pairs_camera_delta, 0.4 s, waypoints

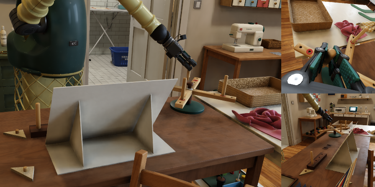R 252 -144 1579, 72 68 15, -12 33 -94, 15. Camera 567, 8 -94 -33

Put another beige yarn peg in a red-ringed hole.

position x=+25 y=-6 z=+27 grip=-15
